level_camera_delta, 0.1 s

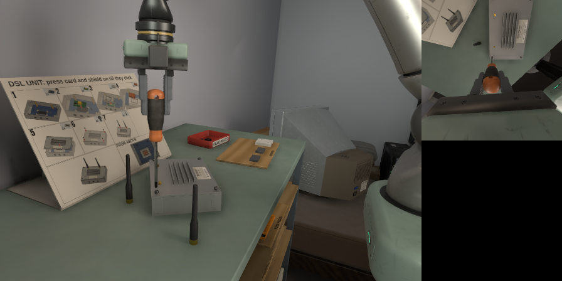R -102 95 539, -1 100 0, 95 1 31, 31. Base. Camera 322, 1 28 96, 100 -4 0

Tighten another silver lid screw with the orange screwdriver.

R501501500501442499491
